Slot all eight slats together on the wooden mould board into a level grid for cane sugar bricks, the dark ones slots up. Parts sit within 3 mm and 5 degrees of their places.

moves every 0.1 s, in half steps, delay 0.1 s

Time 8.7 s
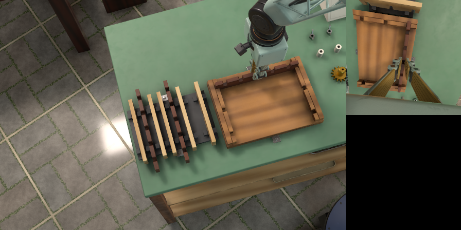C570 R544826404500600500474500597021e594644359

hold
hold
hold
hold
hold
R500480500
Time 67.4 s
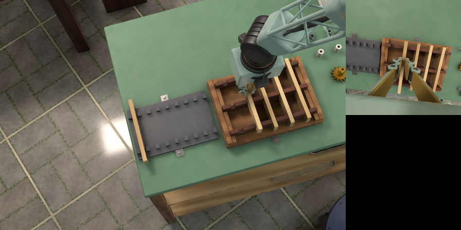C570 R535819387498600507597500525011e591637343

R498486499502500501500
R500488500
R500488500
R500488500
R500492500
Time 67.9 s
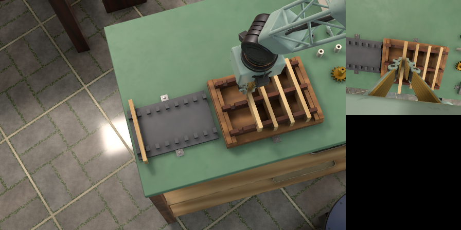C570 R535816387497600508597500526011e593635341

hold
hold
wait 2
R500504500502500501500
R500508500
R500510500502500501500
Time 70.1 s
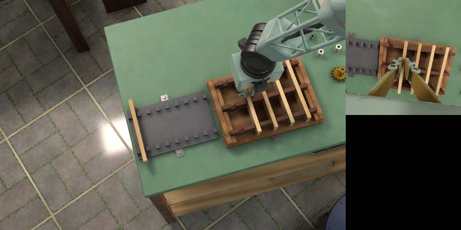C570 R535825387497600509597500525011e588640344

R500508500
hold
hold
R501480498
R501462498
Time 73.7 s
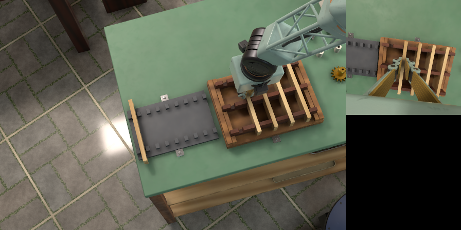C570 R535826387497599511597500526011e587640344

hold
hold
R500480500
R500462500
R501462498
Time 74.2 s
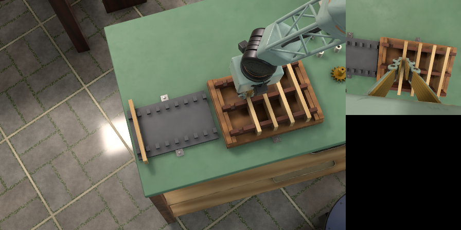C570 R535825387497599512597500526011e588640343

R500480500
R500488500
R500486500502500501500
R500486500
R500486500
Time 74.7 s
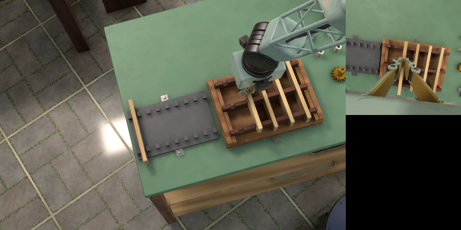C570 R535818387496599512597500526011e592636340

R498486499
R498488499
R500492500
hold
hold
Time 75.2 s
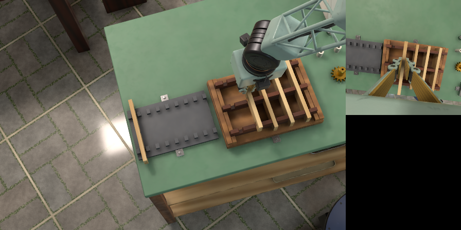C570 R535815387496599513597500526011e593634339

hold
R500504500498500499500
R499508502
R499510502498500499500
R502510501
R500510500
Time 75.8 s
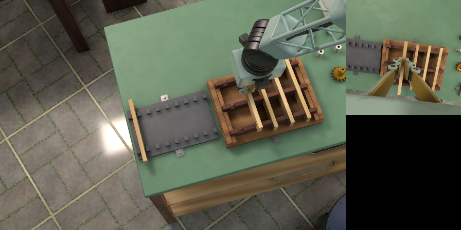C570 R535817387497599512597500526011e592635340

R500512500
R500512500
R500512500
R500510500
R500510500
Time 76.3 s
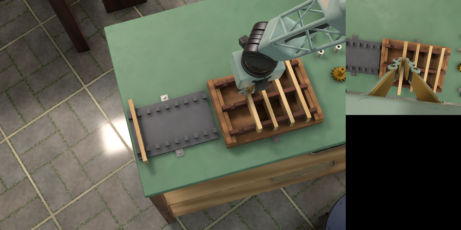C570 R535820387497599512597500525011e591637341

R500510500
R500512500
R500510500
R500512500
R500512500
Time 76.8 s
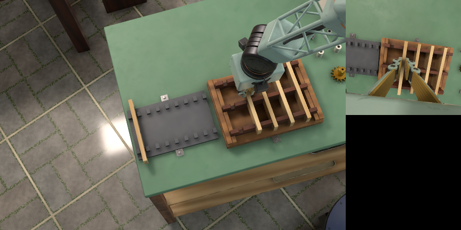C570 R535823387497599512597500526011e589639343

R500512500
R500510500
R500510500
R500510500
hold
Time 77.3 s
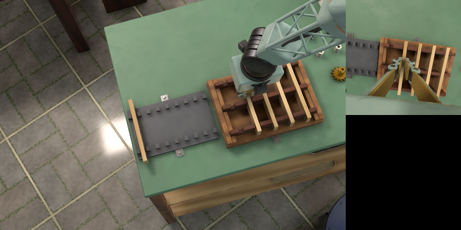C570 R535826387497599512597500526011e587641344

hold
R500500500500500500510
R500500500500500500507
hold
hold
hold
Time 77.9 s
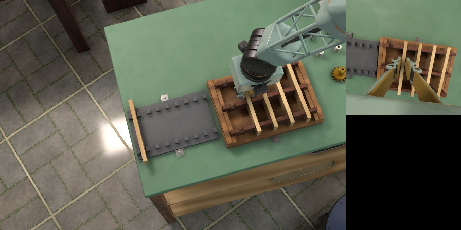C570 R535826387497599512597500526018e587641344

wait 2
R500478500
R494456500
R459446489498500499500
R417456480496500498500
R387474474494500498500
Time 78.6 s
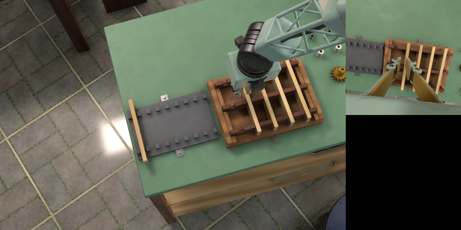C570 R526817385497599511597500526018e588637339

R379492473494500498500
R375504473
R373504471496498500500
R374500469495498502500
R373504473494500504500
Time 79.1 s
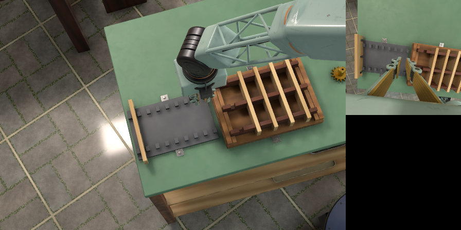C570 R493815378500600506597498526018e570650335

R373504471494500504500
R373504473
R373504471497500503500
R377508472496500505500
R395528477496500505500
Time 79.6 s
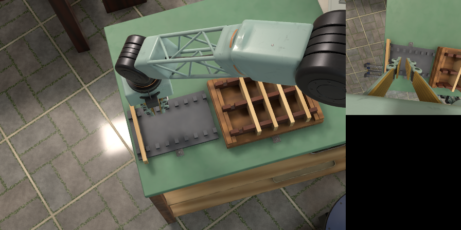C570 R463815370502600503597498526018e556664332

R419544481496500505500
R451546488
R478536495
R494520500
hold
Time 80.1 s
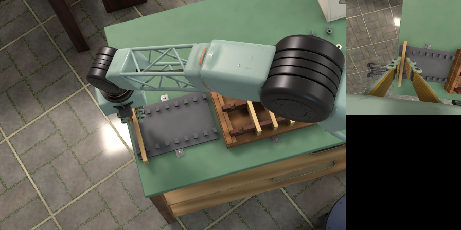C570 R448824367501600500597499526018e544682332

hold
hold
R499512502
R497524501
R498526499
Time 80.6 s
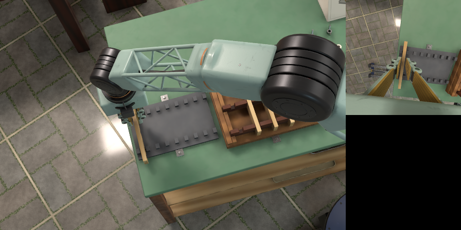C570 R448827367500600500597500526018e543682332

R501518498
R500508500
hold
hold
R500500500500500500482
hold
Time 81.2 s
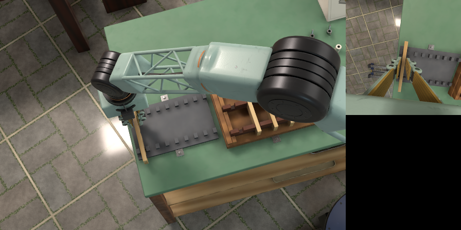C570 R448829367500600500597500526018e543683332

hold
hold
hold
hold
R500476500
R502450501
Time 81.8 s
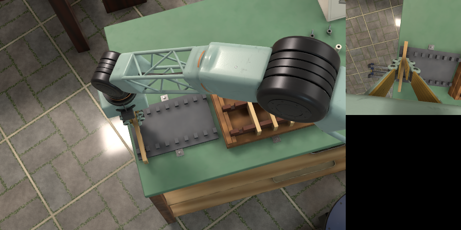C570 R448829367500600500597500526011e543683332

R514420502
R528412505
R562428513
R590460523
R607486525
